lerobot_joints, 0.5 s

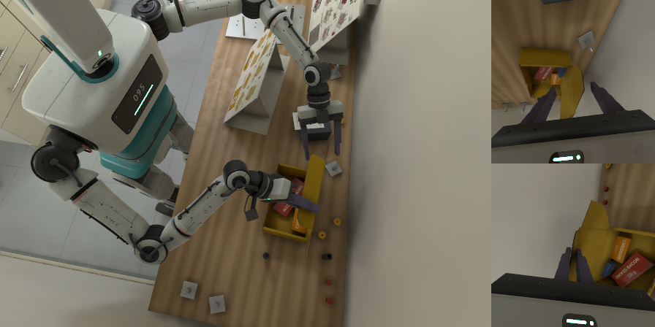R joints 56 20 -53 97 15 -77 -41, 672 -77 1030, 83 9 -55, -54 -6 -84, 13. L joints 90 39 -101 74 114 -41 -40, 656 125 968, 39 -56 -73, 88 47 10, 87. Torso joints 388. Base. Camera 573 -269 1815, -16 30 -94, 93 37 -4
{"right_j1.pos": 56.2, "right_j2.pos": 19.9, "right_j3.pos": -53.1, "right_j4.pos": 97.3, "right_j5.pos": 14.7, "right_j6.pos": -77.1, "right_j7.pos": -40.8, "right_grip.pos": 10, "left_j1.pos": 90.1, "left_j2.pos": 39.2, "left_j3.pos": -100.7, "left_j4.pos": 74.4, "left_j5.pos": 114.4, "left_j6.pos": -40.6, "left_j7.pos": -40.4, "left_grip.pos": 68, "t1.pos": 388.4, "forward.pos": 0.0, "left.pos": 0.0, "turn_left.pos": 0.0}

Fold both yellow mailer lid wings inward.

{"right_j1.pos": 56.1, "right_j2.pos": 19.8, "right_j3.pos": -53.3, "right_j4.pos": 97.0, "right_j5.pos": 14.4, "right_j6.pos": -76.7, "right_j7.pos": -40.8, "right_grip.pos": 9, "left_j1.pos": 87.9, "left_j2.pos": 35.6, "left_j3.pos": -101.7, "left_j4.pos": 72.1, "left_j5.pos": 111.6, "left_j6.pos": -36.5, "left_j7.pos": -37.1, "left_grip.pos": 68, "t1.pos": 388.3, "forward.pos": 0.0, "left.pos": 0.0, "turn_left.pos": 0.0}
